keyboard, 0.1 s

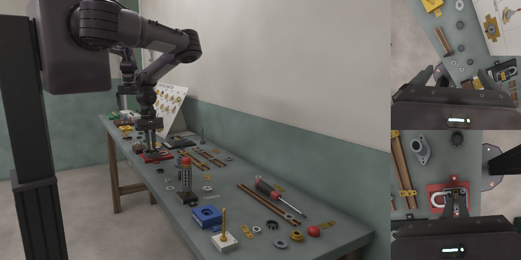R -189 355 1077, 6 99 -12, -89 0 -45, 12. L -330 240 1355, 1 100 0, 100 -1 -7, 110. Base. Camera 411, 0 26 97, 100 1 0

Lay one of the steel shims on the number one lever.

R> d1 x4
